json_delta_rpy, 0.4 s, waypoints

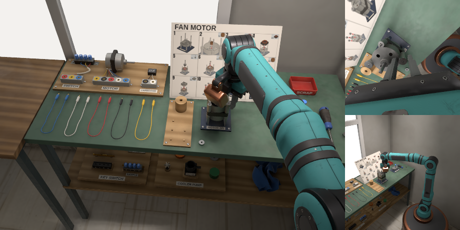R 513 340 131, 0 1 -100, -28 -96 -1, 29. Camera -212 151 882, 58 33 -75, 49 -87 -1

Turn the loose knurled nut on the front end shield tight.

{"arm": {"position": {"x": 0.0, "y": 0.0, "z": 0.6}, "rotation": {"roll": -0.3, "pitch": 0.2, "yaw": 4.4}, "grip": 0.00}}
